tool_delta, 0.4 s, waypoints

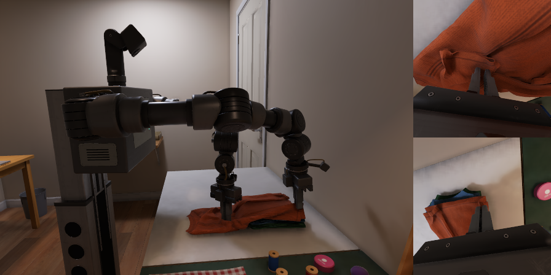R 306 373 727, 11 99 6, 7 5 -100, 2. L 63 449 779, 1 100 -10, 76 -7 -65, 10. Base. Camera 468, 0 18 98, 100 2 0

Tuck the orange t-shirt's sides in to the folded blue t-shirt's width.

R502493500499501499498 L500500501500500500501 B500500500
